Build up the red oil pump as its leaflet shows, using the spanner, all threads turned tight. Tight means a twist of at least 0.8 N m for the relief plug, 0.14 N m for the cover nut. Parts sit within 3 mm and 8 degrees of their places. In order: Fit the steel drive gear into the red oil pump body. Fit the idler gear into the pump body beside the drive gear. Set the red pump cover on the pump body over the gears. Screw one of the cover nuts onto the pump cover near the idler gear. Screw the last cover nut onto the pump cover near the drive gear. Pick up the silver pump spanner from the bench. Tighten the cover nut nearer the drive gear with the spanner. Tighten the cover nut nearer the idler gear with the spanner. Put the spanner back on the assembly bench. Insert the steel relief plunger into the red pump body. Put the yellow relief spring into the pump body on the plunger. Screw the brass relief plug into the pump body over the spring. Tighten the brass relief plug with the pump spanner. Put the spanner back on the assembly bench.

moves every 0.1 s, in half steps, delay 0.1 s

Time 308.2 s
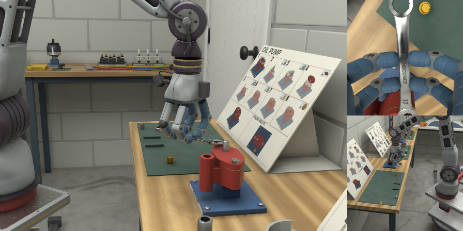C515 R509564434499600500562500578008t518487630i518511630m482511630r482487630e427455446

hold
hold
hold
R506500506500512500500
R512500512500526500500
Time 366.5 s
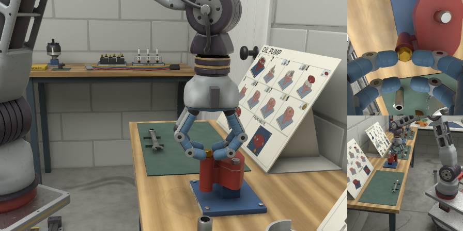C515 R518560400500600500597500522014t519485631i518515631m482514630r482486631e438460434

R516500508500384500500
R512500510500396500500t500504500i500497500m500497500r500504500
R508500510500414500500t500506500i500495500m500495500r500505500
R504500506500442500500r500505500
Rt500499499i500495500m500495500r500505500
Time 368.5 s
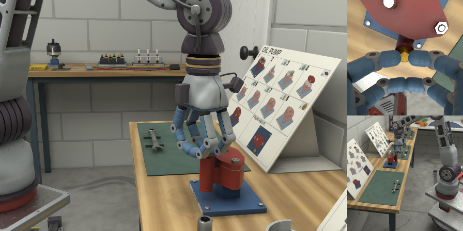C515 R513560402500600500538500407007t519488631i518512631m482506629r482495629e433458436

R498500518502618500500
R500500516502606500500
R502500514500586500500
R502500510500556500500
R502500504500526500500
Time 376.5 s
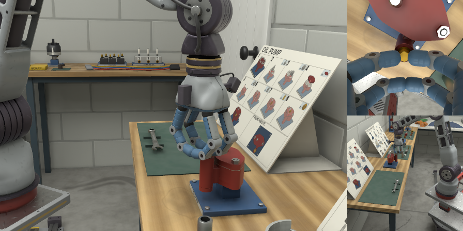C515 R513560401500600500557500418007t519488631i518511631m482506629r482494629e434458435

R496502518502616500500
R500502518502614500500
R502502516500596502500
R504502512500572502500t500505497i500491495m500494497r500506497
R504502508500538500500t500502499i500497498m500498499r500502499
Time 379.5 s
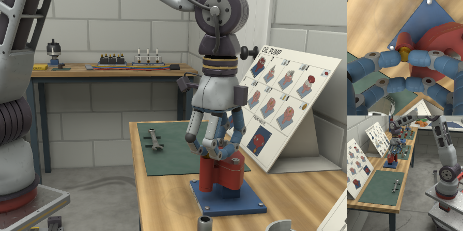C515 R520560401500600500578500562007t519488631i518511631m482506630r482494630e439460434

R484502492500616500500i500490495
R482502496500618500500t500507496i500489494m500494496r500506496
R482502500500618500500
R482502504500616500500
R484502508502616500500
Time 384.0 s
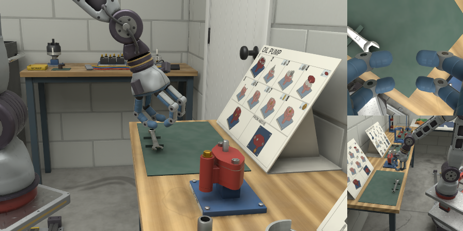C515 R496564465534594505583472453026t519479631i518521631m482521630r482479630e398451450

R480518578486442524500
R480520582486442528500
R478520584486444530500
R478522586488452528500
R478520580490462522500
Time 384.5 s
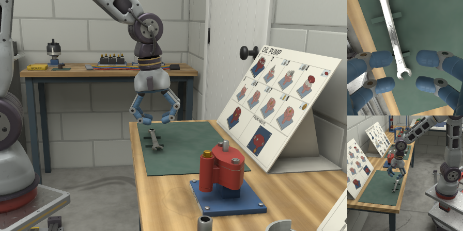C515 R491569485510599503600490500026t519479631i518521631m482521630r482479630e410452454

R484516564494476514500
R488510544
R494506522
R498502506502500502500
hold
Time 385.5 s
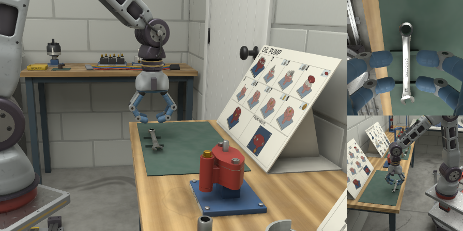C515 R487572497500600500599500515025t519479631i518520631m482521630r482479630e419454461

R508526470500502500500t500505498i500494497m500495498r500505498
R508538466t499500500i500499500m500499500r500501500
R508540472t500499501i500501501
R504538482t500498501
R502532492
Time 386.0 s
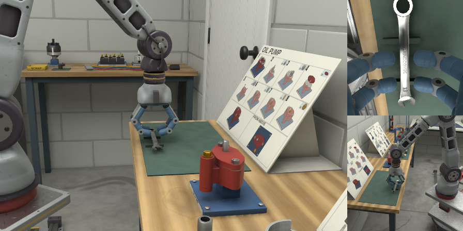C515 R489581490500600500599500514021t519481631i518518631m482518630r482481630e425455462

R502524498
R500514500
hold
hold
Rt500503500i500498500m500499500r500501500
Rt500506500i500495500m500495500r500505500
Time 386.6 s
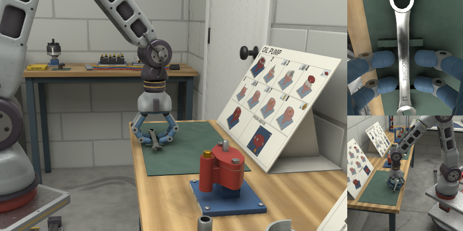C515 R489585489500600500599500514021t519481631i518519631m482518630r482481630e427456463

hold
Rt500504500i500495500
Rt500503500i500495500m500495500r500505500
Ri500499500r500505500
Rt500499500i500498499m500499500r500501500
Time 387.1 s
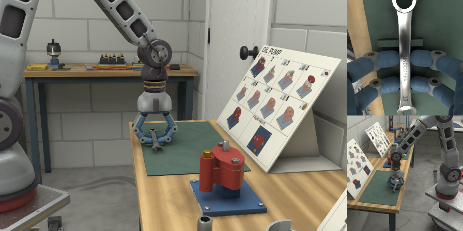C515 R489585489500600500599500514011t519487631i518513631m482513631r482486631e427456463

Rt500502498i500494496m500495497r500505497
Rt500505496i500489493m500491494r500509494
Rt500507495i500487493m500488493r500512493
Ri500489495m500489494
Ri500490495
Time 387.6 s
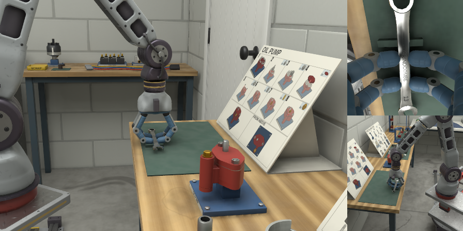C515 R489585489500600500599500514008t519487630i518511630m482512629r482487630e427456463

hold
hold
R500488500
R500474498500498500500
R500460488502492496500t500503499i500493496m500492496r500506497
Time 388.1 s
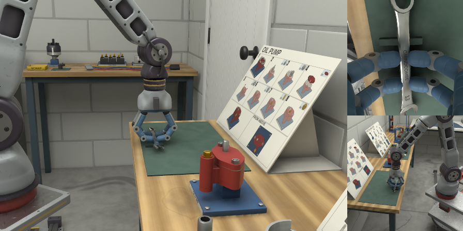C515 R489582489500600500599500515006t519489629i518511630m482512630r482489628e425455462

R500448472504484490500t500500501i500497498m500496498r500501500
R502442442504472480500
R502442414502462470500
R502448396496454464500
R504456386488448464500
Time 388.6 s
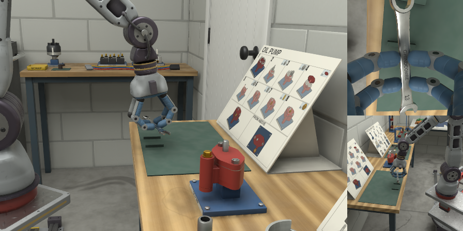C515 R490568472521598505588479542007t519488630i518511630m482512630r482488629e402451451

R506466380480444474500i500498498
R508472378472444488500
R510478376470446502500
R510482374472446516500
R512488372480448528500
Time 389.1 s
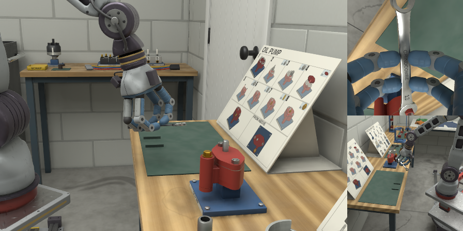C515 R491560439526596499553487584008t519488630i518511630m482512630r482488629e394451450

R514492374488452536500
R512500386494460534500
R510506402500470528500m500496497
R508510426502484518500
R506510450500494508500
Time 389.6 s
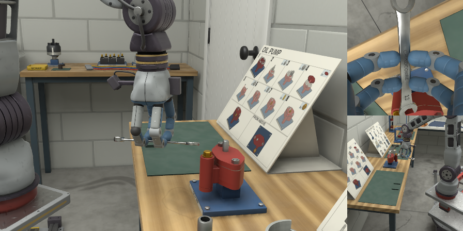C515 R493560413502600501525499597008t519488630i518511630m482512630r482488629e412452445

R502506474i500497499
hold
hold
hold
R500490512498504500500
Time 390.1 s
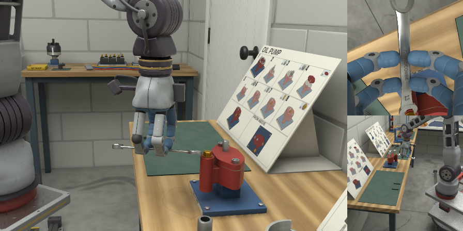C515 R493561408500600500524500597008t519488630i518511630m482512630r482488629e417453442

R498482528498510496500
R494484554498516490500
R492490578498524482500
R490498600500534472500
R488504612504542466500
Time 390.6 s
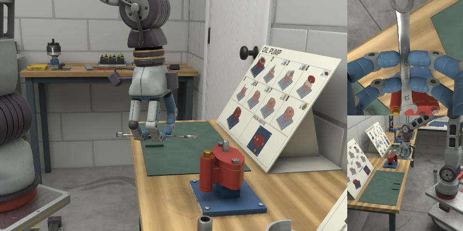C515 R493558421510599497538499592008t519488630i518511630m482512630r482488629e408451447

R488512618512548466500
R490516620522552472500
R490520618528552486500
R490524618530552498500
R492530618526552512500
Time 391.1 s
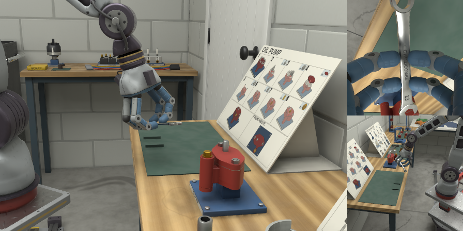C515 R491562453531595500573476564008t519488630i518511630m482512630r482488629e391451450

R496534616522552526500r500502500
R498542614512548534500
R498548608504542538500
R498554588500534532500
R498554564498524522500
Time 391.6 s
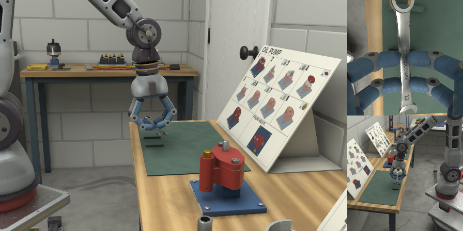C515 R489573483508600502597492523008t519487630i518511630m482512630r482488630e411452455

R500546538498512512500
R500536516i500498499
R500526504
R500520500
hold
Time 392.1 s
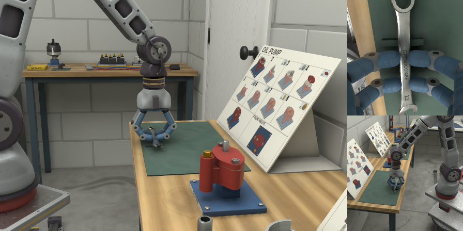C515 R488583490500600500599500515008t519487630i518511630m482512630r482488630e425455462

hold
R500500500r500503499
hold
Rt500501499m500497497r500502499
Rt500501500i500499500m500499499r500501500
Rt500499500i500501500m500501500r500499500
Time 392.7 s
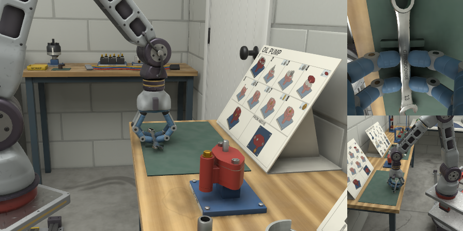C515 R488584490500600500599500515008t519487630i518511630m482512630r482488630e426455462

hold
Rt500499500i500501500m500501500r500498500
Rt500498500i500502500m500501500r500498500
Rt500497500i500504500m500504500r500497500
Rt500495500i500507500m500506500r500495500
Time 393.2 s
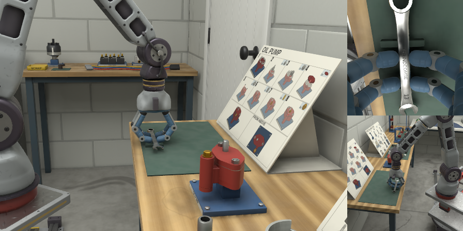C515 R488584490500600500599500515011t519485630i518513630m482513630r482486630e426455462

hold
hold
hold
hold
R500498500t500499500i500501500m500501500r500499500
R500484500t500498500i500502500m500502500r500498500
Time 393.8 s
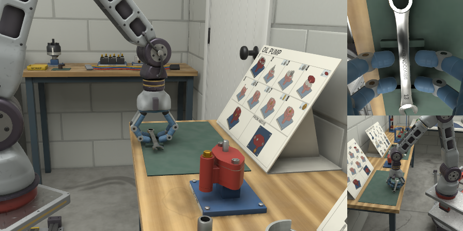C515 R488584490500600500599500515022t519481630i518519630m482519630r482481630e426455462

R500468504
R496452518
R492448532
R492460538
R494480534
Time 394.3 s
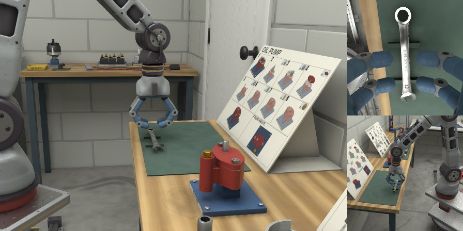C515 R487573496501600500599499515026t519479630i518521630m482521630r482479630e419454461

R496492522
hold
hold
hold
R502506488t500501500
R504512478t500503499i500496499m500497499r500503499
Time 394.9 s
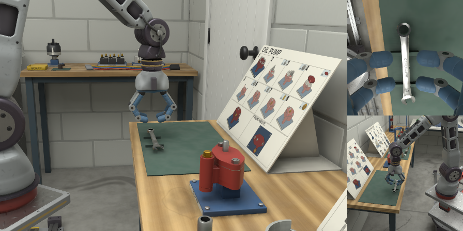C515 R487572498500600500599500515026t519479630i518521630m482521630r482479630e419454461

R508526468500498500500t500502500i500499500m500499500r500501500
R508538464i500498500m500498500r500502500
R506542472500498500500t500503499i500495498m500495498r500505498
R504538482500498500500t500506498i500491496m500491496r500509496
R502532492500498500500t500499501i500501501m500500501r500499501
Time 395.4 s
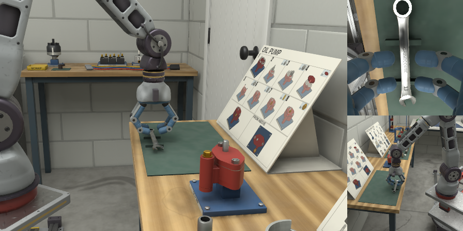C515 R488581491500600500599500517019t519483629i518517629m482517629r482483629e424455462

R500526498
R500514500m500505503
hold
hold
Rt500504500i500496500m500496500r500504500
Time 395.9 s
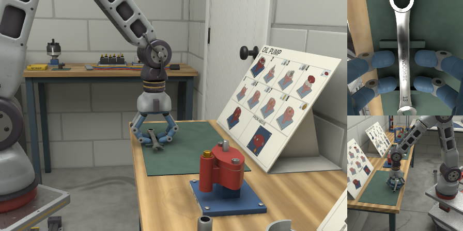C515 R489585490500600500599500517022t519481631i518519631m482518630r482481630e427456463

Rt500507500i500495500m500495500r500505500
Rt500506500i500495500
Rt500504500i500495500m500495500r500505500
Rt500503500i500495500m500495500r500505500
Rt500498500i500499500m500499500r500501500
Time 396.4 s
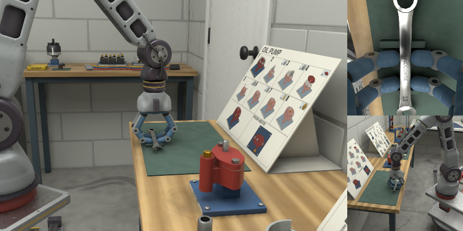C515 R489585490500600500599500517011t519487631i518514631m482513631r482486631e427456463

Rt500501498i500495497m500496497r500505497
Rt500505496i500491494m500491494r500509494
Rt500508495i500488493m500488493r500512493
Ri500490494m500489494
Rt500506496
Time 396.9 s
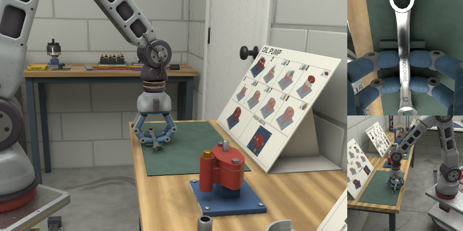C515 R489585490500600500599500517008t519487630i518512629m482512629r482487630e427456463

Ri500491495
hold
hold
R500488500
R500474498500498500500
R500458488502492496500
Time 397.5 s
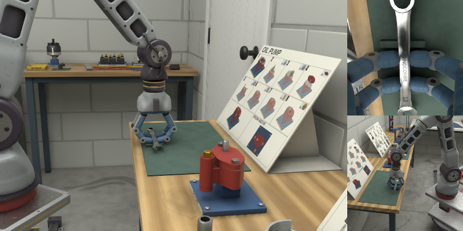C515 R489584490500600500599500517008t519488630i518512629m482512629r482487630e426455462

R500446472502484490500
R502440442504472480500
R504442412502462470500
R502448392496454464500
R504458384488450464500
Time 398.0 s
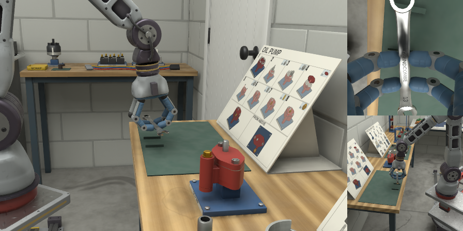C515 R489570478514599504592486536008t519488630i518512629m482512629r482487630e408451453

R506466380480446474500
R508472376474446488500
R510478374470446502500
R510484374472448516500
R512488374480450528500
